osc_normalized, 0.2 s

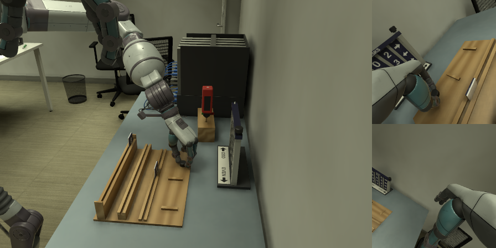R 605 -339 1339, 0 0 -100, 100 0 0, 119, tips 21 -14 152, 30 130 154, 6 130 155. L 724 154 811, 0 0 -100, -86 51 0, 10, tips 21 -36 153, 23 -77 155, 9 -55 79. Base. Camera 808 -720 1433, -7 88 -47, 100 8 0

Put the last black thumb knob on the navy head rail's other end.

[0.000, 0.000, 0.000, 0.000, 0.000, 0.000, -1.00, 0.000, 0.000, 0.000, 0.000, 0.000, 0.000, 0.000, 0.000, 0.000, 0.007, 0.006, 0.086, 0.000, 0.000, 0.000, 1.00, 0.000, 0.000, 0.000, 0.000, 0.000, 0.000, 0.000, 0.000, 0.000, 0.000, 0.000, 0.000]
